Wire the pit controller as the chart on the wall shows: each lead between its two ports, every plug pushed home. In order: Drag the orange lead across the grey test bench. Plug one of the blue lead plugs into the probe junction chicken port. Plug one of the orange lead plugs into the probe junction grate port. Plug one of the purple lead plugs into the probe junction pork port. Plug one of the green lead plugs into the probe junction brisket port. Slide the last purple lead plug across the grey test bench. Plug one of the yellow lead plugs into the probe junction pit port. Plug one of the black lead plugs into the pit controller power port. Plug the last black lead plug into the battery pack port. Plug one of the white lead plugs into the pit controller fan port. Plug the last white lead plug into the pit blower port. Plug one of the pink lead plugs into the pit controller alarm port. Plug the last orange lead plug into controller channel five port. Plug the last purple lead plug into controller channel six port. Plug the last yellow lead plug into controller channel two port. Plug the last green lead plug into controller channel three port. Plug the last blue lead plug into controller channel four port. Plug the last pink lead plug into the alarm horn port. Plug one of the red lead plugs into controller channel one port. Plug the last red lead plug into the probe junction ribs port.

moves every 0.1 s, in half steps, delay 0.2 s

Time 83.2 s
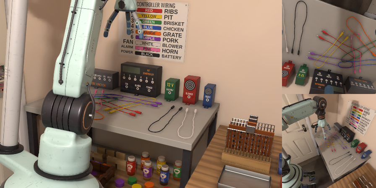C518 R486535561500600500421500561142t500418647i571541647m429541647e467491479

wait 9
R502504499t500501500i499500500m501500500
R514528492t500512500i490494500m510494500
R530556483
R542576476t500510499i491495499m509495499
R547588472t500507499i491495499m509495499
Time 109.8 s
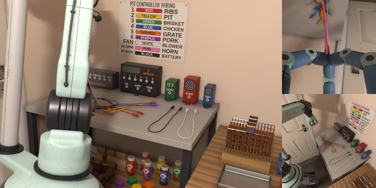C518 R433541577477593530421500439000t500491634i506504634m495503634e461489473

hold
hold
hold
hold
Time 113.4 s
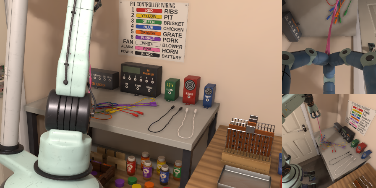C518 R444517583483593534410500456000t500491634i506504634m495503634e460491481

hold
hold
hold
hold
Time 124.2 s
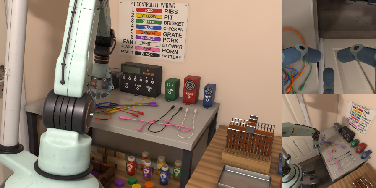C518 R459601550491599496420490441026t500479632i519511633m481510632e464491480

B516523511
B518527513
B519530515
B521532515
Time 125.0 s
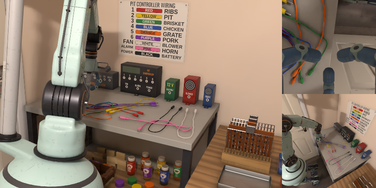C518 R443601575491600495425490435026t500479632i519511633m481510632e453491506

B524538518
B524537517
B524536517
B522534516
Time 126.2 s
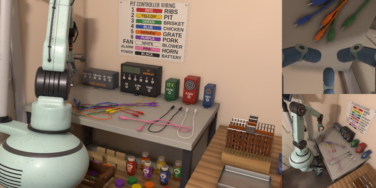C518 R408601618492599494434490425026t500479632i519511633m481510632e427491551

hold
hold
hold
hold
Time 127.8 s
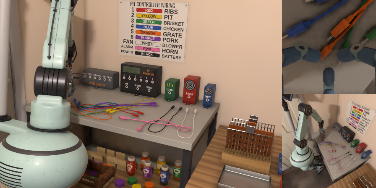C518 R406628621492599493435490425026t500479632i519511633m481510632e423499570

hold
R500502500
R500514500
R502524498
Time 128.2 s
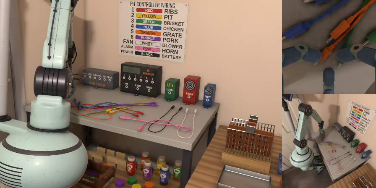C518 R406628621492599494435490425026t500479632i519511633m481510632e423499571

R502524498
R500518498
R500510498
hold
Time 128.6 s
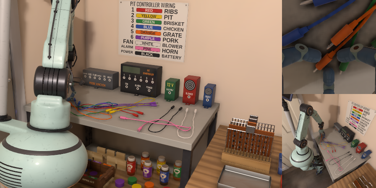C518 R406633621492599494435490425026t500479632i519511633m481510632e423501573

hold
Rt500505500i495498500m504498500
hold
Ri495497500m504498500
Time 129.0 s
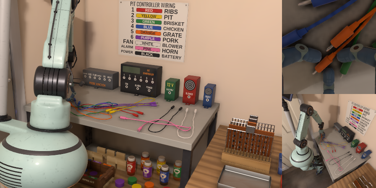C518 R406633620492599494435490425026t500479632i519511633m482510632e423501574

Rt500503501i495497500m504498500
Rt500503500m504498500
Rt500498500i495497499m504498500
Ri495497499m499500500
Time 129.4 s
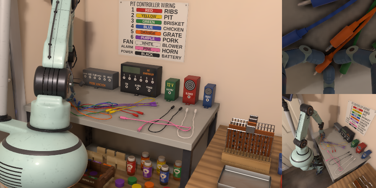C518 R406633620492599494435490425015t500484633i513508633m486508633e423501574

Ri495496499
Ri495497499
Rt500502499i498498498m503498498
Rt500506497i494496494m509495494
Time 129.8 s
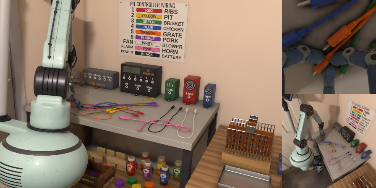C518 R406633620492599494435490425013t500482632i508505633m486508633e423501574

Rt500510494i490493490m514492490
Rt500511494i489492490m512493491
Ri490492492m509493493
Rm509492493
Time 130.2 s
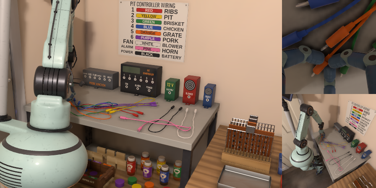C518 R406634620492599494435490425006t500484631i505505630m492506630e423501574

hold
hold
R499480494
R497462484500496500500
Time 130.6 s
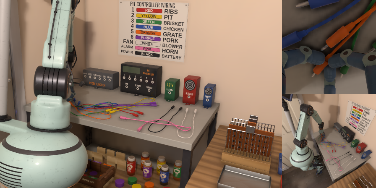C518 R406633620492599494435490425006t500485631i505504631m492506631e423501574

R493462469502480498500
R489468457504460497500
R488480451503448495500
R490490451505440495500
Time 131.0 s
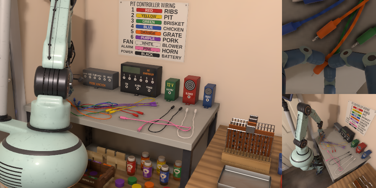C518 R405627616494600494443492418006t500485631i505504631m492506631e423498568

R490500453506438497500t500510494i491491491m509491491
R490510453506440497500
R491522457506450499500
R492530465504462499500
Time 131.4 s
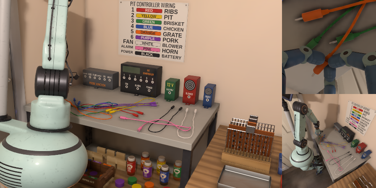C518 R403625605499600497485497401006t500485631i505504631m492506631e422493559

R494534479502478500500
R498530490
R500518498
R500506500i492491492m509490491
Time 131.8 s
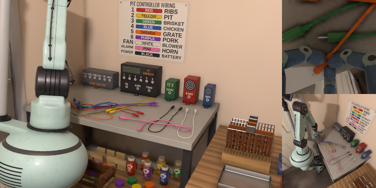C518 R401632599500600500509500400005t500485631i505504631m492506631e421493560

hold
hold
Rt500508495i494493494m507493493
Rt500503498i498498498m502497498
Rt500499500i501500500m499501500
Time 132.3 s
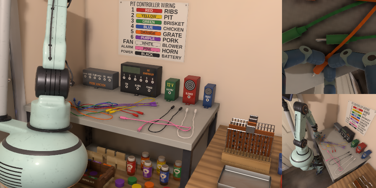C518 R401633599500600500508500400005t500485631i505504631m492506631e420494562

Rt500497500i503502500m497502500
Rt500495500i505502500m495503500
Rt500492500i513506500m492504500
Rt500494501i512505501m493503501
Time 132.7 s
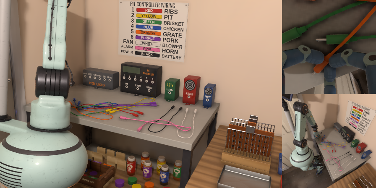C518 R401633599500600500508500400009t500483632i506505631m491507631e420494562

Rt500500501i508504501m495502501
Rm497501501
hold
hold
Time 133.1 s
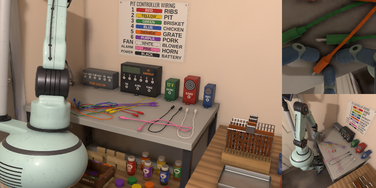C518 R401633599500600500508500400027t500476632i518510632m483510632e420494562

hold
R500498500
R500494500
R500492500
R500488500
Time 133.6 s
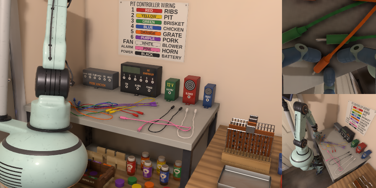C518 R401633599500600500508500400027t500479633i518511632m482511632e420494562

R500484500
R500478500
R500476500
R500486500
